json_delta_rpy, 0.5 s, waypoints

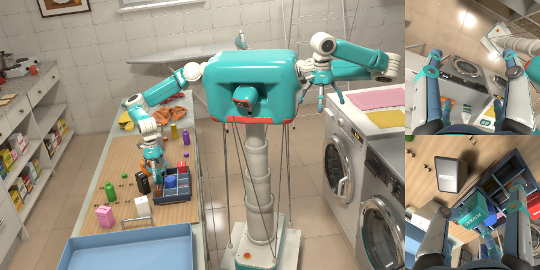R 452 -350 128, 9 3 -100, -37 93 0, 26, tips 0 -19 123, 86 0 117, 0 21 123, -84 0 118. L 328 323 422, 0 0 -100, 0 -100 0, 126, tips 0 73 123, 73 0 123, 0 -73 123, -73 0 123. Base. Camera 1609 353 996, -82 -33 -47, -31 94 -12

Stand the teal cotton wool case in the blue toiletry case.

{"right": {"position": {"x": 0.3, "y": -0.1, "z": -28.1}, "grip": 0.09, "thumb": {"thumb_x": 0.0, "thumb_y": 13.6, "thumb_z": -6.7}, "index": {"index_x": 0.0, "index_y": 0.0, "index_z": 0.2}, "middle": {"middle_x": 0.0, "middle_y": -19.9, "middle_z": -9.9}, "ring": {"ring_x": -2.5, "ring_y": 0.0, "ring_z": -1.8}}, "base": {"forward": 0.2, "left": 0.0, "turn_left": 0.0}}
